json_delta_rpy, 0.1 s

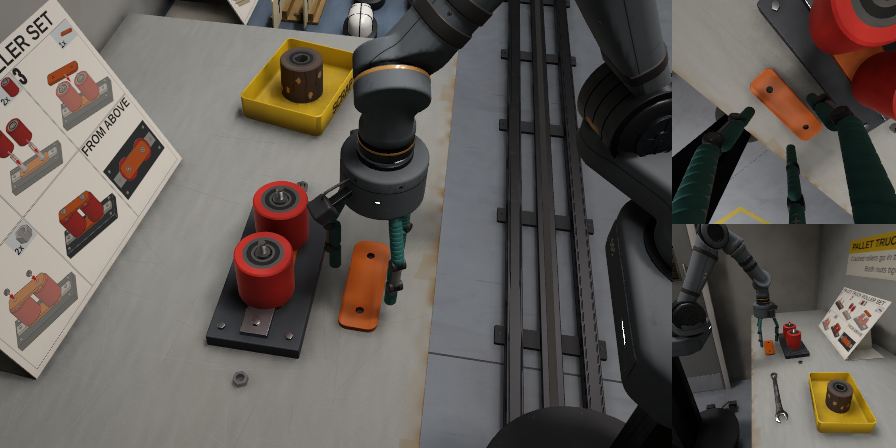R 450 8 46, 0 0 -100, 100 -2 0, 91. Base. Camera 408 599 757, 11 -67 -73, -99 -17 1

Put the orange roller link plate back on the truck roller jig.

{"arm": {"position": {"x": 0.0, "y": -1.1, "z": -8.9}}}
